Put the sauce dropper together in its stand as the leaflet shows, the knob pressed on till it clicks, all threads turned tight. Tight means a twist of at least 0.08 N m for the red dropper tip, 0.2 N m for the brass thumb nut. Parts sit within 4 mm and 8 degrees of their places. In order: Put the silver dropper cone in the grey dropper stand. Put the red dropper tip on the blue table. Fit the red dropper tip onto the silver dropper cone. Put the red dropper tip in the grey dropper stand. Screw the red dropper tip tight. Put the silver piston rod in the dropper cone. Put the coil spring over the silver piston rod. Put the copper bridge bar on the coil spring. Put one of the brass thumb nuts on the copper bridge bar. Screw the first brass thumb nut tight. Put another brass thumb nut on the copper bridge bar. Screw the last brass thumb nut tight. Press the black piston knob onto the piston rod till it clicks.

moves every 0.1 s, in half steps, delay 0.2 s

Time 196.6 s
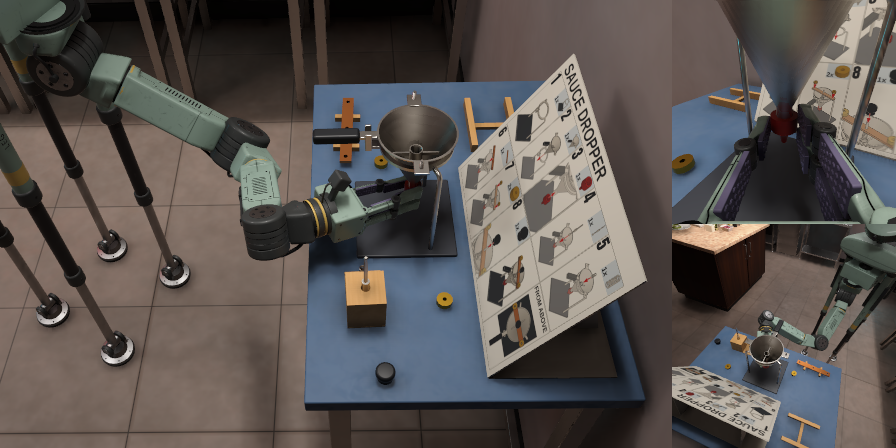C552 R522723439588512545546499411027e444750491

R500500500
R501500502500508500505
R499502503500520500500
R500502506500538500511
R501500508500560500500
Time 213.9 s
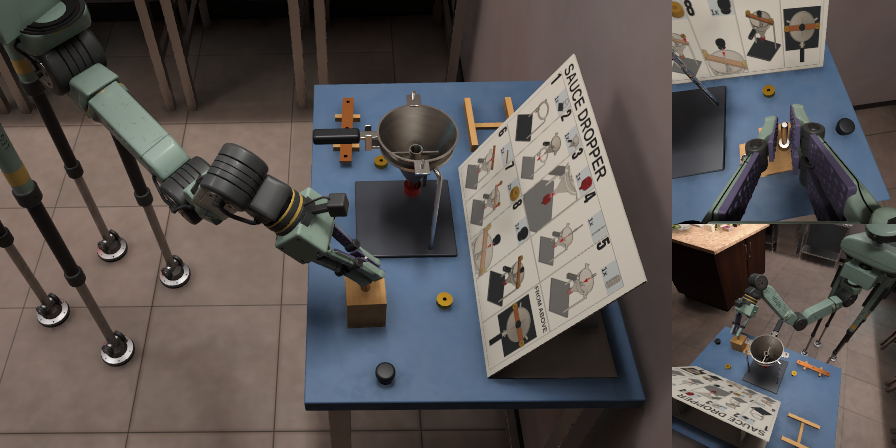C552 R505713394571570489485500401005e430737453

hold
hold
hold
hold
hold
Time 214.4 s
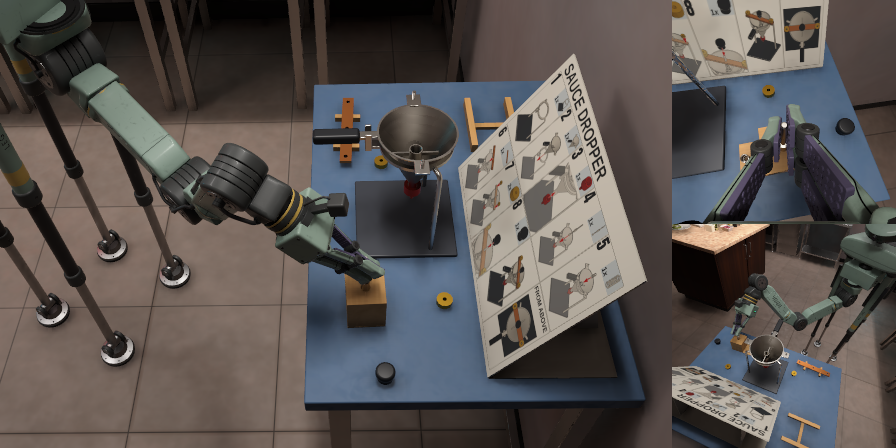C552 R505713394571570489485500401004e430737453

R500472500
R500442500
R498418501
R498416501
R498424501e501438485
R500438500
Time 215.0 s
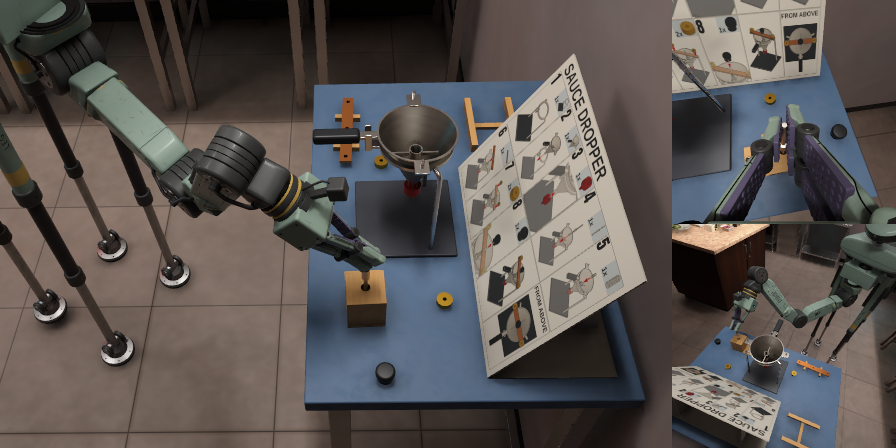C552 R505700394571570489485500401004e432725450

R500466500
hold
hold
hold
B501500500
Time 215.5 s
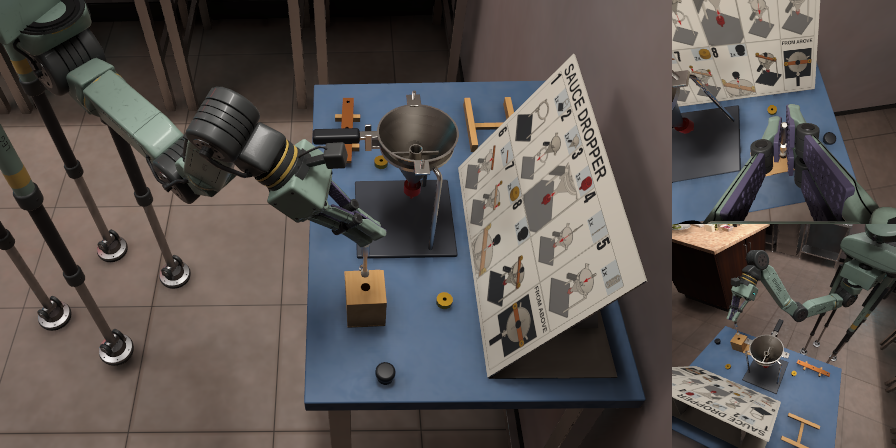C552 R505690394571570489485500401004e432718449

B506497500
B516491501
B527485502
B537479503
B546474503
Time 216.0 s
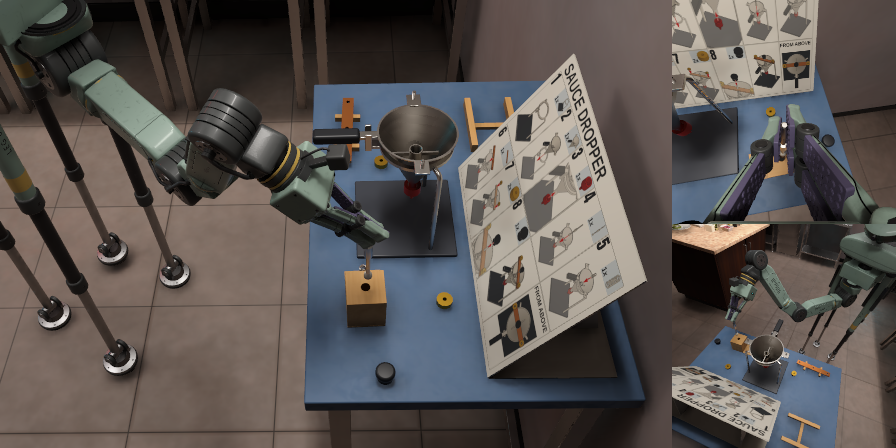C552 R508689391571570489485500401004e436718443

B551471503
B555469504
B555469504
B554470504
B550472504
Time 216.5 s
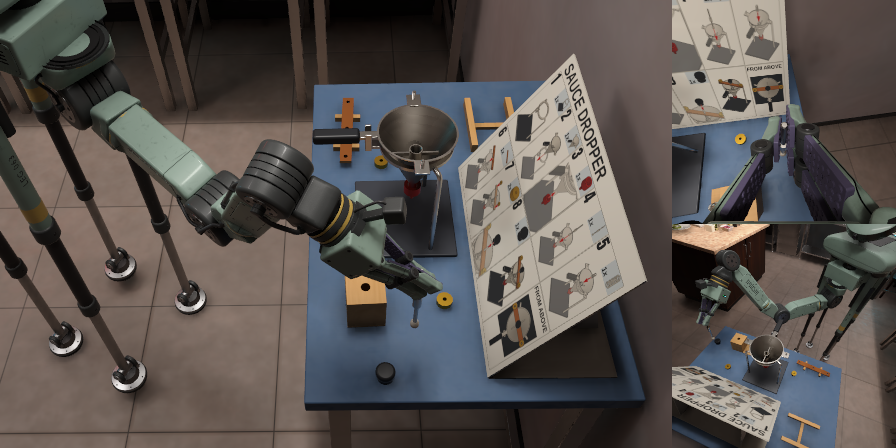C552 R526690368571570490486500401004e454718418

B545475503
B538479502
B528484502
B517490502
hold
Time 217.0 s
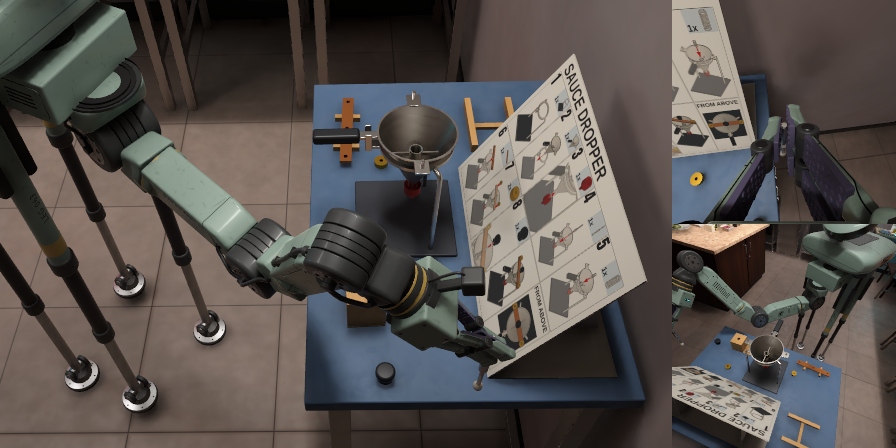C552 R544690347571570491488500401004e470717398

hold
hold
hold
hold
hold
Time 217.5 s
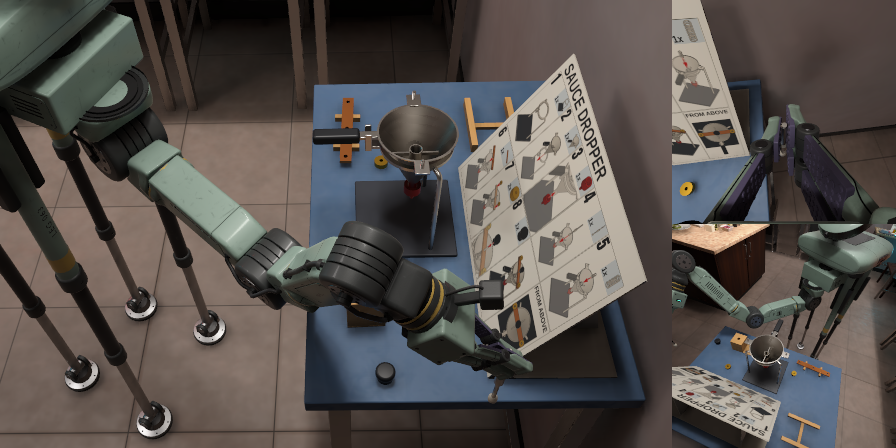C552 R545689345571570491488500401004e471718397

hold
R497490522500488500500
R495482546499476503500
R491470566499466503500e487480481
R491466577499460504500e459476453
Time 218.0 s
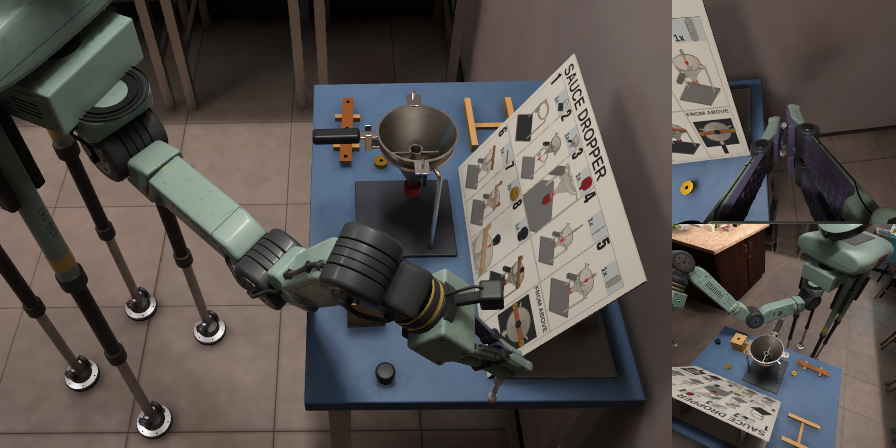C552 R545688348571570495494500400004e472717398

R486466583499456504500e450470445
R485460598501446504500e447458450
R483454610501440504500
R473450613499436504500e466434476
R467448615497434503500e465426478
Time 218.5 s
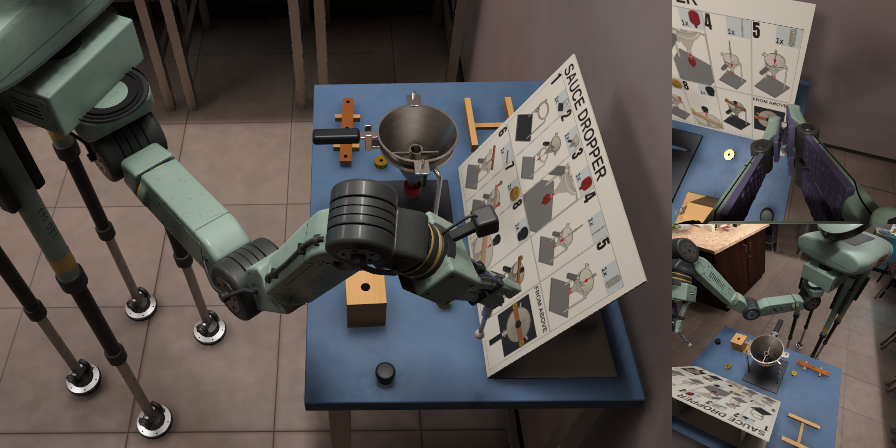C552 R543679371565573521533498406004e461707387

R459444607494434502500e468422488
R454442607494432500500e474420498
R452444605493434498500e479420505
R453448605496436499500e484420514
R461458608500442500500e489432518
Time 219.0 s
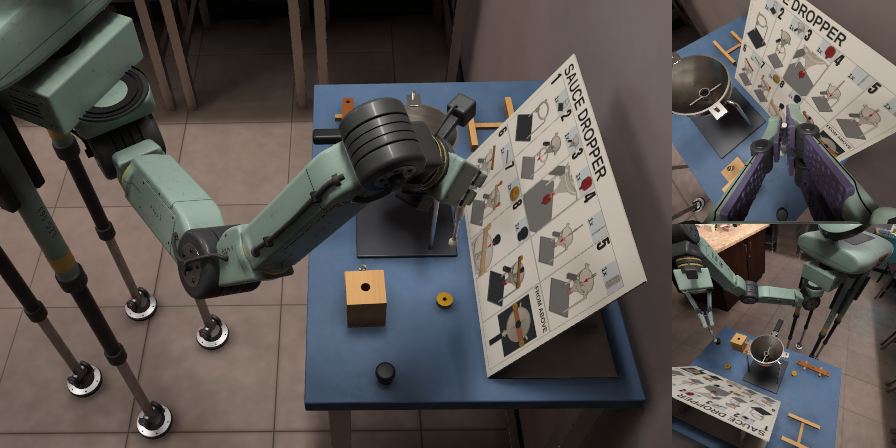C552 R533665401541577550581494442004e454687385

R469470614507450502500e498450520
R480484621514458504500e520482523
R488496618517466507500e538510525
R494502593517476507500e539520521
R497502554512486504500e523516511
